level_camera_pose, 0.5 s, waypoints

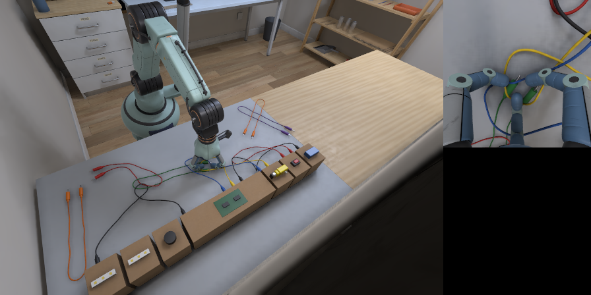R -17 635 429, 1 100 0, 11 0 -99, 28, tips 0 -22 132, 19 11 133, -19 11 132. Base. Camera 636, 5 78 63, 100 -6 0
R496659357501600500511500401028t500500500i500500500m500500500 B500500500

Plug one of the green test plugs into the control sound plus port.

R496659357501600500511499401020t500499501i497498500m509495500
